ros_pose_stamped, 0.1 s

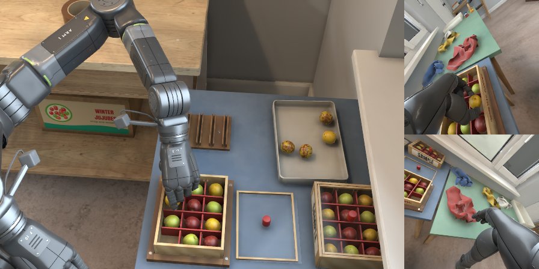R 429 -75 187, 0 0 -100, 100 -9 0, 96, tips 15 -12 123, 21 106 124, 4 106 125, -13 107 122, -28 104 102. L 502 218 56, 0 0 -100, -53 85 0, 16, tips 15 -25 124, 15 -67 126, 7 -44 65, -10 -41 58, -22 -41 52. Camera 801 -382 1034, -24 61 -76, 93 36 0
right_pose: {position: {x: 0.4293, y: -0.0751, z: 0.1870}, orientation: {x: -0.738, y: -0.675, z: 0.001, w: 0.001}}
right_gripper: {position: 0.0960}
right_thumb: {thumb_x: 0.0150, thumb_y: -0.0120, thumb_z: 0.1231}
right_index: {index_x: 0.0211, index_y: 0.1056, index_z: 0.1242}
right_middle: {middle_x: 0.0040, middle_y: 0.1063, middle_z: 0.1253}
right_ring: {ring_x: -0.0125, ring_y: 0.1067, ring_z: 0.1216}
right_little: {little_x: -0.0281, little_y: 0.1044, little_z: 0.1022}
left_pose: {position: {x: 0.5023, y: 0.2182, z: 0.0562}, orientation: {x: -0.275, y: 0.962, z: -0.002, w: 0.000}}
left_gripper: {position: 0.0157}
left_thumb: {thumb_x: 0.0151, thumb_y: -0.0251, thumb_z: 0.1240}
left_index: {index_x: 0.0155, index_y: -0.0672, index_z: 0.1257}
left_middle: {middle_x: 0.0067, middle_y: -0.0444, middle_z: 0.0645}
left_ring: {ring_x: -0.0102, ring_y: -0.0413, ring_z: 0.0577}
left_little: {little_x: -0.0218, little_y: -0.0415, little_z: 0.0520}

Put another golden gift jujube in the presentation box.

right_pose: {position: {x: 0.4291, y: -0.0752, z: 0.1872}, orientation: {x: -0.738, y: -0.675, z: 0.001, w: 0.002}}
left_pose: {position: {x: 0.5029, y: 0.2178, z: 0.0528}, orientation: {x: -0.275, y: 0.961, z: -0.003, w: 0.000}}
left_gripper: {position: 0.0008}
left_thumb: {thumb_x: 0.0156, thumb_y: -0.0312, thumb_z: 0.1226}
left_index: {index_x: 0.0159, index_y: -0.0595, index_z: 0.1239}
left_middle: {middle_x: 0.0067, middle_y: -0.0444, middle_z: 0.0646}
left_ring: {ring_x: -0.0104, ring_y: -0.0415, ring_z: 0.0576}
left_little: {little_x: -0.0215, little_y: -0.0415, little_z: 0.0519}
